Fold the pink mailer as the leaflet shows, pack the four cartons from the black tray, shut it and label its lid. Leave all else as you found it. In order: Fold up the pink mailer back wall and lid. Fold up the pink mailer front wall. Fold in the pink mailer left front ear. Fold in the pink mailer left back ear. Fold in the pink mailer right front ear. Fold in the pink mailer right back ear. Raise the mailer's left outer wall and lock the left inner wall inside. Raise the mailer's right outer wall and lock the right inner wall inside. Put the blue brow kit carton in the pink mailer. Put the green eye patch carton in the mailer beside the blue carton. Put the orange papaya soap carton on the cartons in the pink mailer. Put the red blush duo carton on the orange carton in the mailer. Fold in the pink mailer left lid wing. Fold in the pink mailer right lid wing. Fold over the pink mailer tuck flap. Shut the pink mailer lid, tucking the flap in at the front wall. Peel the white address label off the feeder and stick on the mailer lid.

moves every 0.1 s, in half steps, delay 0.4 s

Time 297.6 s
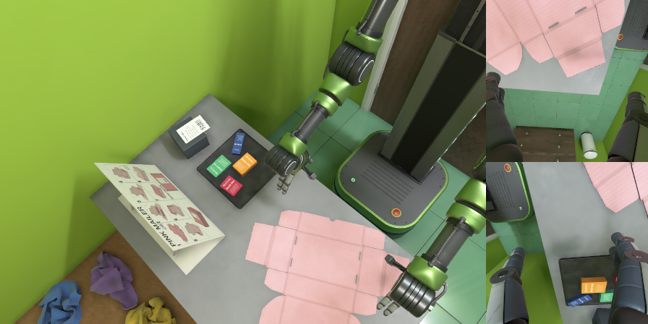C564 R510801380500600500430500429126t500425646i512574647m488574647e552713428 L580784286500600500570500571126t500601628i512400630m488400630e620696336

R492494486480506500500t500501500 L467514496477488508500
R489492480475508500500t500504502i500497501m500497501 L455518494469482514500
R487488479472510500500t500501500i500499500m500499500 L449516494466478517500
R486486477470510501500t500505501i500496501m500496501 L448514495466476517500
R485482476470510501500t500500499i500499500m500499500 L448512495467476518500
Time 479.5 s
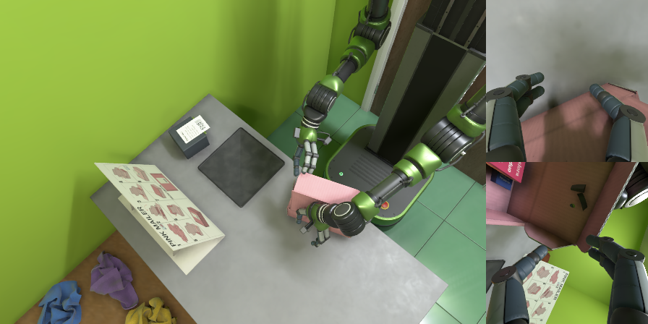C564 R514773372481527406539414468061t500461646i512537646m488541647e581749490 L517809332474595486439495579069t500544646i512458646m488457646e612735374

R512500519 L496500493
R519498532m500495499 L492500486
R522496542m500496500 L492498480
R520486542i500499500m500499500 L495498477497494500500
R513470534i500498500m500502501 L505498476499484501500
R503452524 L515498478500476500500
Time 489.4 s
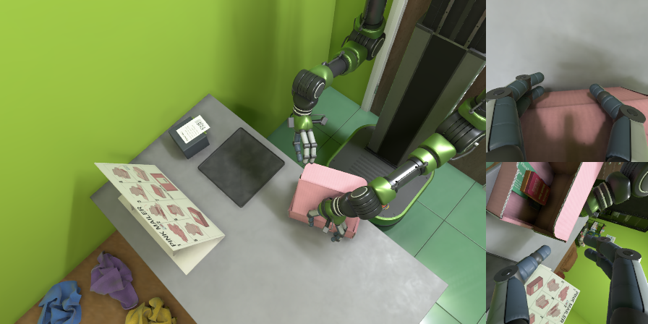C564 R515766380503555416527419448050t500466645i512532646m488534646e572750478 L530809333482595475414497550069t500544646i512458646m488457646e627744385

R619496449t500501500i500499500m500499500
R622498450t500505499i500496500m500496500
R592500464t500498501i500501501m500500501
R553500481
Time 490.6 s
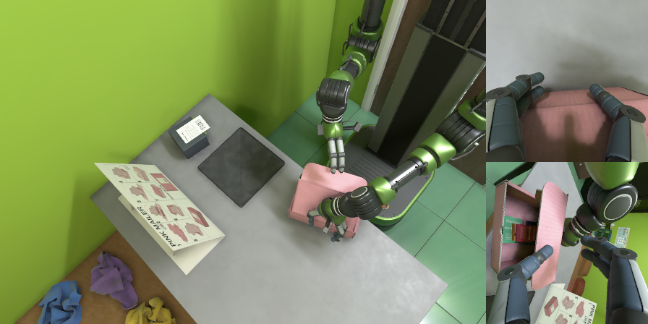C564 R539762369505557418504418443042t500470646i512529647m488529647e572750476 L530809333482595475414497550069t500544646i512458646m488457646e627744385

R501554504511498500500 L504500507500494500500
R505554509510500502500 L505498509500494500500
R507556510510500502500
R505556509510500502500 L504498504
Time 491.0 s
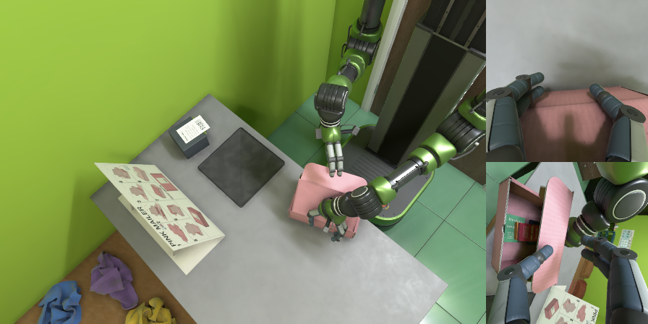C564 R538767368507562422505421439042t500470645i512529647m488529647e570750473 L531809333482595475413496550069t500544646i512458646m488457646e627745386

R504558504510500502500
R504558502510500502500
R503556500513500502500
R501556499515500502500
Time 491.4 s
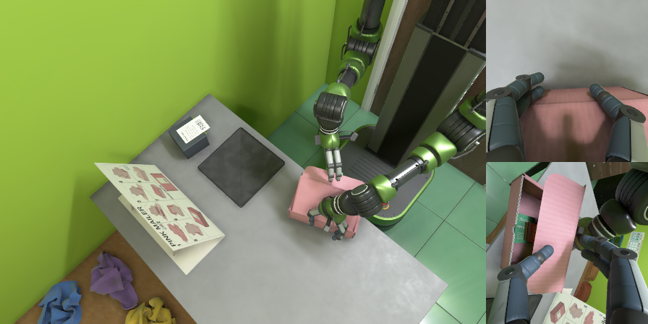C564 R538776369507566425506425434041t500470645i512529647m488529647e571750474 L531809334483595475412496547069t500544646i512458646m488457646e628745386

R502552496521500502500 Lm500499500
R503548494524500502500
R503542492530500503500t500499500
R503534492530500503500
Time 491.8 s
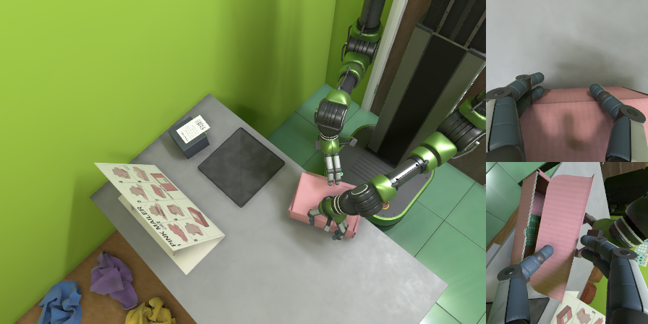C564 R538786369506571430507430429041t500470645i512529647m488529647e570750473 L531809334483595475412497547069t500544646i512458646m488457646e628745387

R503524494522500504500
R503512497513500502500
Rt500501500m500499500
R500500500t500506499i500496499m500496499
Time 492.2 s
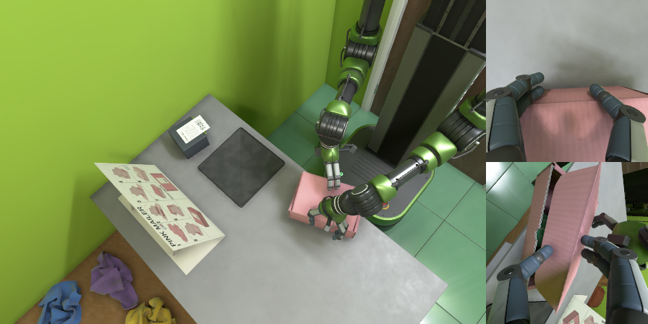C564 R539794369506580441507440420043t500469645i512529647m488529647e568749466 L531809334483595475412497547070t500544646i512458646m488457646e628745387

Rt500507499i500495499
hold
R501500501t500503500i500497500m500499500 Lm500499501
R501502504t500499500i500500501m500502500
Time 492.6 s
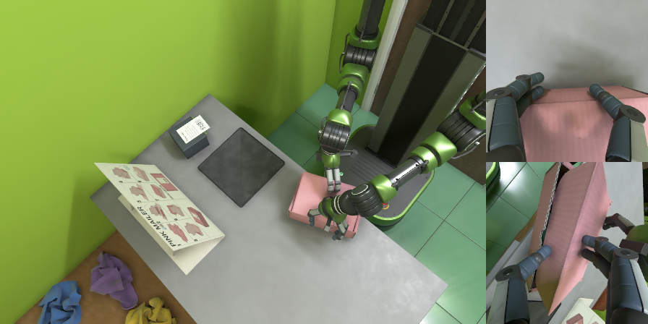C564 R539796369505585447508447416045t500467645i512530647m488529647e567749464 L531809334483595475412496547070t500544646i512458646m488457646e628745387

R502504509500498500500t500498500i500501500m500503501
R502506511t500497500i500502500m500505501
R501508513t500499500i500500499m500502501 Lm500501500
R502514514t500498500i500501500m500503500
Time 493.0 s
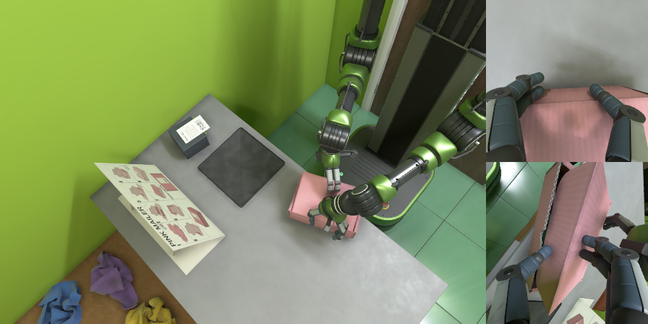C564 R539796369505585447508447416043t500468645i512530647m488526646e567749464 L531809334483595475412496547070t500544646i512458646m488456647e628745387

R502520514t500493500i500506500m500509500 Lm500501499
R504526516t500494500i500506500m500511500
R502532514i500505500m500510500 Lm500501499
R502540509i500503500m500505500
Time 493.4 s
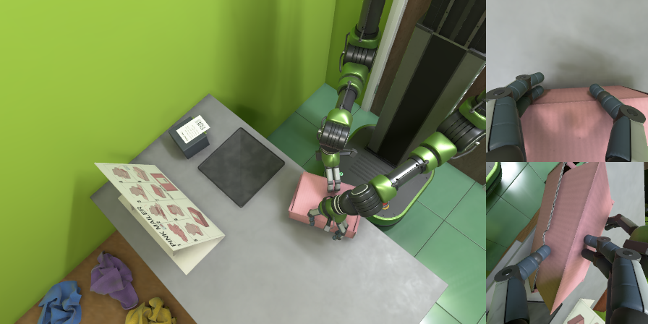C564 R539797370505585447508447416049t500466645i512534647m488530647e568749466 L531809334483595475412497547070t500544646i512458646m488456647e628745387

R501542504m500500499
R501536501m500498500
R501528501i500499500
R501522501i500498500
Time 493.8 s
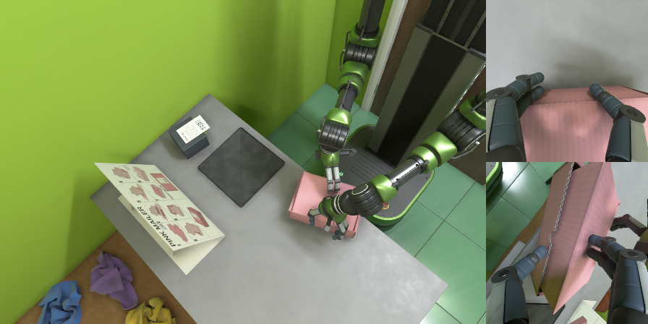C564 R539801372505585447508447416064t500460645i512541647m488540647e569749468 L531809334483595475412496547069t500544646i512458646m488457646e628745387

R501516501i500497500
Rm500498500
Lm500499501
hold
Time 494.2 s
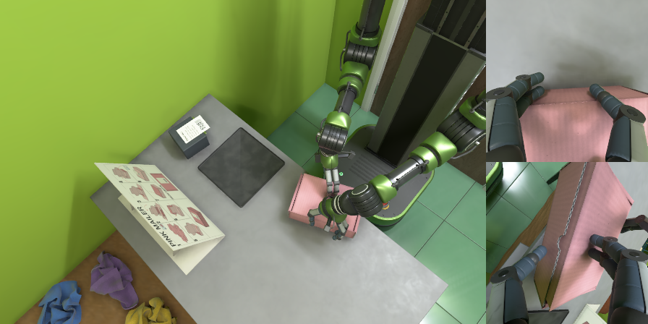C564 R539807372505585447508447416064t500460645i512542647m488540647e569749468 L531809334483595475412496547069t500544646i512458646m488458646e628745387

hold
R514494495i500498500
R527488488m500497500
R535486484
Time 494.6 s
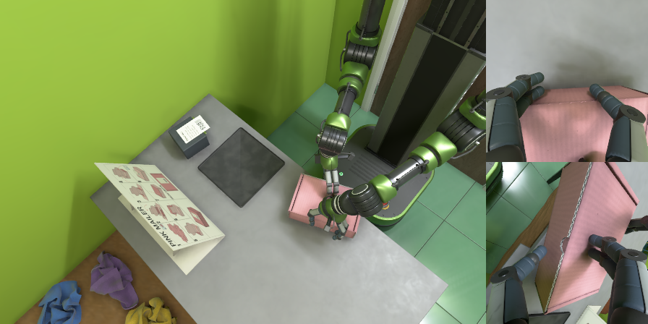C564 R539809372505585447508447416063t500460645i512540647m488540647e569749468 L531809334483595475412496547070t500544646i512458646m488456647e628745387

R535486482m500499500
R532490481m500501500 Lm500501499
R531492480i500501500
R531494480500498500500
R529494481
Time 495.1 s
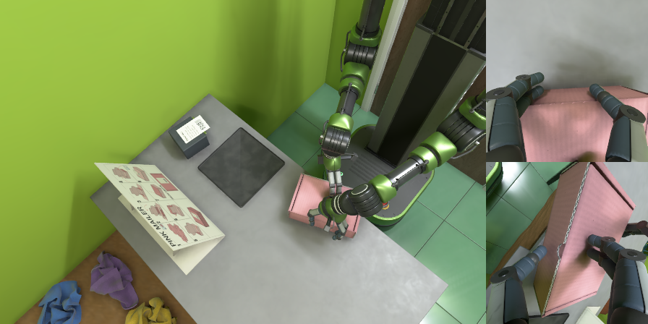C564 R543807371505585447508447416061t500460645i512539647m488538647e569749467 L531809334483595475412496547070t500544646i512458646m488456647e628745387

R520496484500502500500 L496498501499504501500
R510496485500508500500 L490498498499508501500
R501498483500514500500t500501500 L482498495500512500500
R498498480500518500500t500502500 L478498493500516500500
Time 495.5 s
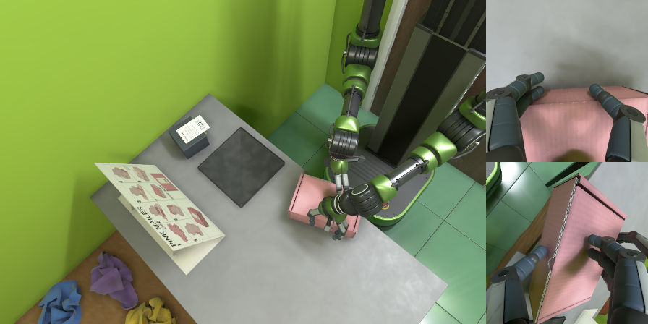C564 R548806367505585447509447416062t500460645i512539647m488538647e569749465 L531809334483595475412496547069t500544646i512458646m488457646e628745387

R495500477500522500500 L471498492499522499500
R493498474499524501500 L469500493500524500500
R493498471499526501500t500503500 L466498493500526500500
R493498471499526499500 L466498493500526500500
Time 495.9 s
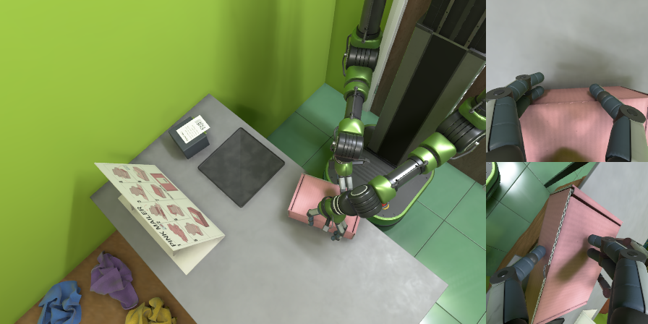C564 R549806364503585447505447415064t500458645i512539647m488539647e569749462 L529809333481595475414496551069t500544646i512458646m488457646e626744385

R493498471499526499500t500503500 L466498493500526500500m500501501
R491498470500526500500t500503500 L466498493500528500500
R491500470500526500500 L468498494500526500500
R491498473500524500500t500503500 L470498497500524500500
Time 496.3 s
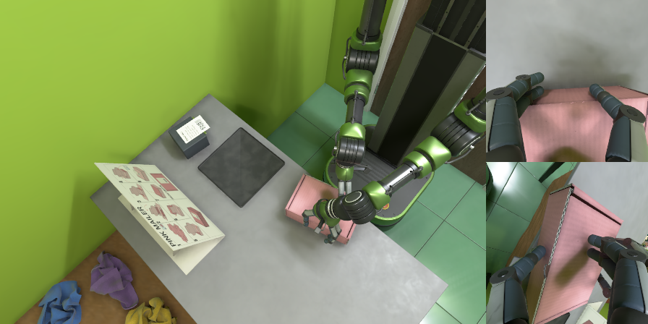C564 R548806360495585447493447415063t500459646i512539647m488539647e568748458 L524809332479595478422497562069t500544646i512458646m488457646e620741380

R492498477499520501500 L476498498499520501500
R494498481499516501500 L482498501500516500500
L490498501500510500500t500501500
L496498501500506500500
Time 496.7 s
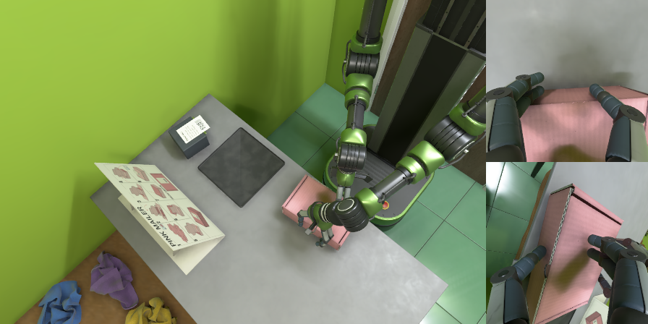C564 R546806355488585449481447417062t500459646i512539647m488539647e567746453 L518809331476595481432497573069t500544646i512458646m488457647e613736375

hold
Lm500500499
hold
hold
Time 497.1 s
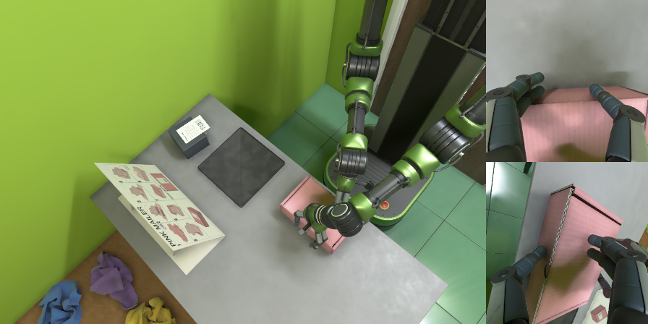C564 R545806352484585450474447419062t500460646i512539647m488539647e567746451 L515809330474595484438497579069t500544646i512458646m488457647e609733373

R505478514 L495476494
R509460530497502500500t500502500i500497500m500498500 L489452488t500499500i500501500m500501500
R491448555490508504500t500504499m500497500 L490424490499504499500t500495500i500504500m500504500
R467450577481514509500t500507499i500494500m500494500 L499410499499510499500t500491499i500507500m500507500
R443454588474520513500t500508499i500494499m500493499 L508418509497516497500t500497500i500503500m500503500
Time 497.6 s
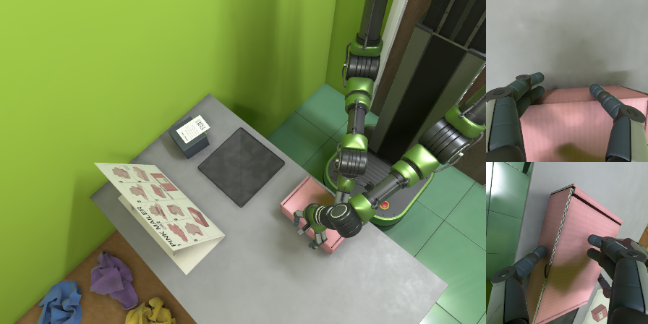C564 R545806352483585450474447419062t500460646i512539647m488539647e567746451 L515809330474595484439497579069t500544646i512458646m488458646e609733373

R428460593470522514500t500504500i500495500m500495500 L514436512496520496500t500497500i500503500m500503500
R418466597470524514500i500498500m500498500 L515456513497522494500t500494500i500506500m500506500
R411472598470524514500t500504500i500496500m500496500 L517468512496524493500t500498500i500501500m500501500
R404478600474522513500t500500501i500499500m500499500 L517474512497524494500t500494499i500504500m500504500
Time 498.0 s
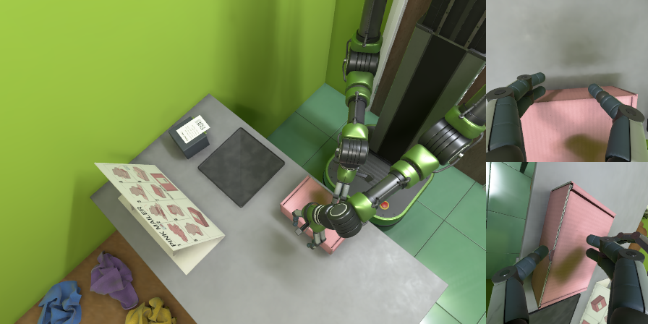C564 R542798360479581445472441424053t500465645i512536647m488535647e569749464 L514798329474595484441497581060t500539645i512462646m488462646e610733373

R398484599477518513500t500504500i500497500m500497500 L517478512497524494500t500496500i500504500m500504500
R396490599481516512500t500500501 L517478512497524494500i500503500m500503500
R394496598484514512500t500503499i500498500m500498500 L517478512496524496500i500503500m500503500
R393500596488512511500t500501500i500498500 L517478512495524494500t500497500i500505500m500505500
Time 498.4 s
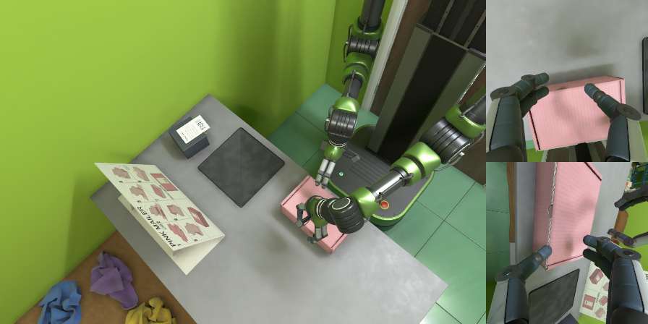C564 R529793376466569436468428439044t500470645i512531646m488531646e574750482 L516790331475596485452501588053t500535645i512465646m488465646e610733373

R393504596488510511500t500504499i500498500m500498500 L517480512496524493500i500502500m500502500
R391506598490510510500t500500501m500499500 L517480512496524493500i500502500m500502500
R390506596490510510500t500503500i500498500m500498500 L515478513497524494500t500496500i500505500m500505500
R390504596490512510500t500499500 L515478513497524494500t500496500
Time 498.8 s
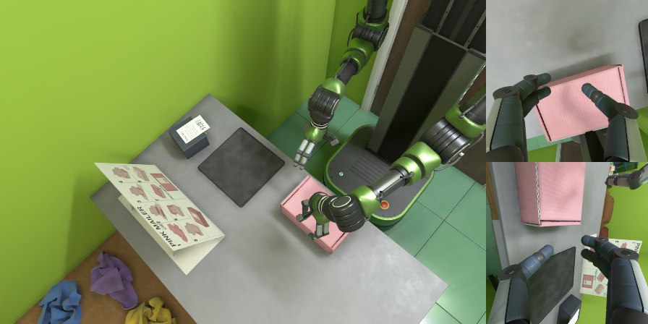C564 R511791391456560433467420450041t500471645i512529646m488528646e582749490 L519787332476596487464504593046t500531645i512468646m488468646e610733373

R390504596490512510500t500503499i500498500m500498500 L517480512497524494500t500496500
R390504596490512510500t500499500 L512484508t500496500i500504500m500504500
R390504596490510510500i500501500m500501500 L507490505499510499500i500502500m500502500
R390504596490510510500t500503500i500498500m500498500 Li500502500m500502500
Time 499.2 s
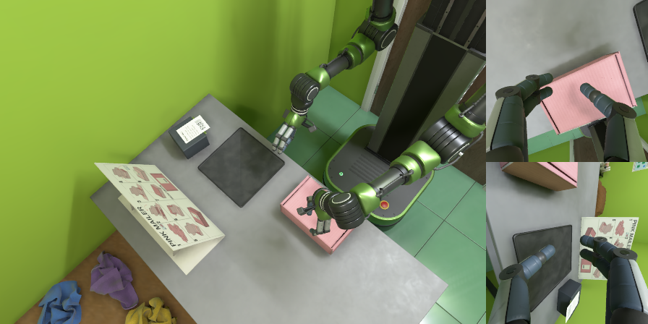C564 R493792406450553431469415457037t500473645i512527646m488527646e586749487 L521784334477597488477507597038t500528645i512473646m488473646e609733373

R390504596490510510500t500501500m500499500 Lt500497499i500503499m500503499
R390504596490512510500t500503500m500498500 Lt500500501i500501500m500501500
R392504595490512510500t500500501 Lt500497499i500502499m500502499
R392502595490512510500t500503500i500498500m500498500 Lt500493498i500505499m500505499
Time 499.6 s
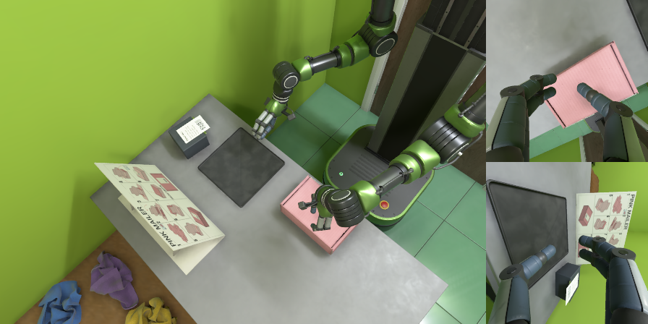C564 R475793422444546431471411464036t500473645i512526646m488526646e582749481 L522782336478597489486508599029t500523645i512477646m488477646e609733373

R392502595490510510500t500500501 Lt500501501i500500501m500500501
R390502596491510508500t500504499i500498500m500498500 Lt500503501
R397502592491510508500t500499500i500500501m500500501
R427502568
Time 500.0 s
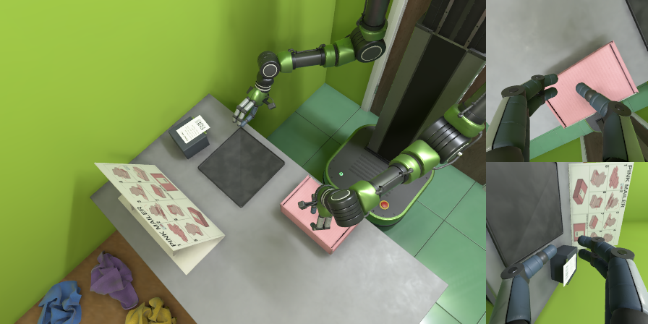C564 R457794437438539432474408471032t500475645i512524646m488524646e571750478 L522782336478597489486508599026t500521645i512478646m488478646e609733373

R460500539
hold
hold
hold
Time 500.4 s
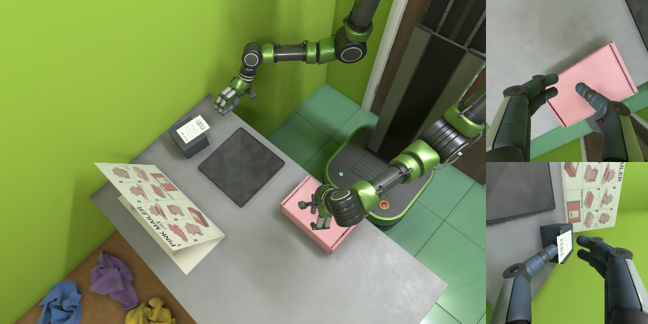C564 R437794453433532433477405478029t500477645i512523647m488523647e557749480 L522782336478597489486508599027t500523645i512479647m488479647e609733373

hold
hold
R488522490t500501500i500498499m500498499
R475546482t500504499i500496499m500496499
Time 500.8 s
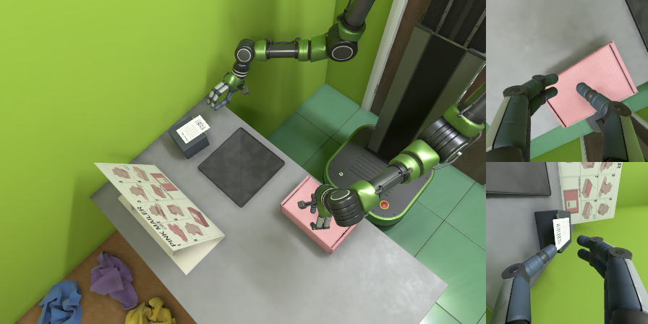C564 R435794455432531434477405478030t500476645i512523647m488524647e555748480 L522782336478597489486508599027t500523645i512479647m488479647e609733373

R464562473t500503500i500497500m500497500
R463560472t500504499i500497499m500497499
R466544472t500501500i500499500m500499500
R473526473t500503499i500497499m500497499
